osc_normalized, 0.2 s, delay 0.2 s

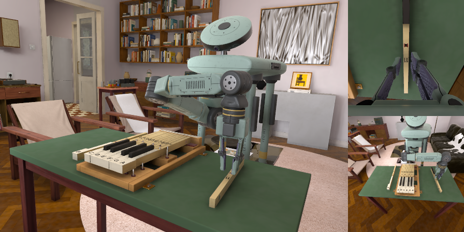R 603 323 954, 0 0 -100, -26 97 0, 24. Base. Camera 1246 670 1229, -73 -66 -18, -67 74 4

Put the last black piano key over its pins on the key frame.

[0.000, 0.000, 0.000, 0.000, 0.000, 0.000, 0.59, 0.000, 0.000, 0.000]
